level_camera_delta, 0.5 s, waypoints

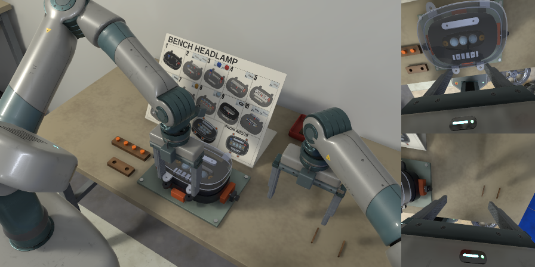R 249 724 496, -1 100 0, 85 0 -53, 128. L -47 752 587, 0 100 0, 84 0 -54, 98. Camera 840, 1 70 72, 100 -2 0

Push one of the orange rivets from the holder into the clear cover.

R499500501500500500499 L499505501500500500490
